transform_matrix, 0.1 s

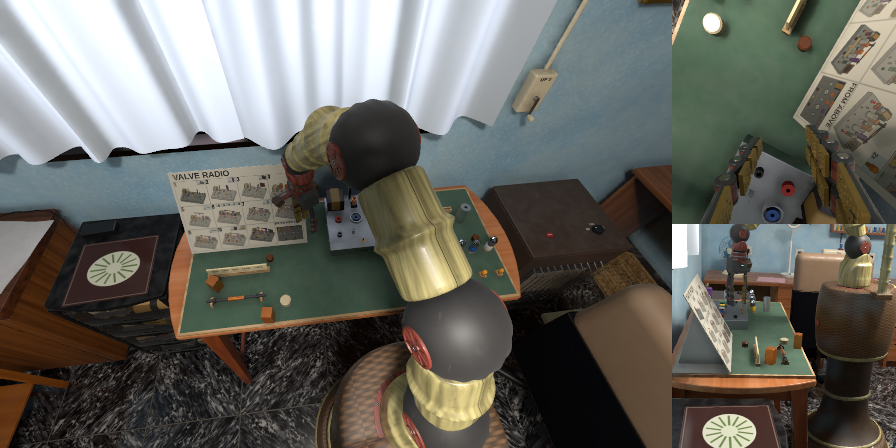R 618 137 170, 1 -1 -100, 91 42 0, 54. Base. Camera 49 177 959, 56 -13 -82, -23 -97 0
matrix: -0.423 0.906 0.007 0.618 0.906 0.423 -0.008 0.137 -0.010 0.003 -1.000 0.170; gripper: 0.054
base: 0.000 0.000 0.000

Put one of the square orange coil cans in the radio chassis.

matrix: -0.490 0.872 0.000 0.604 0.872 0.490 0.002 0.193 0.002 0.001 -1.000 0.164
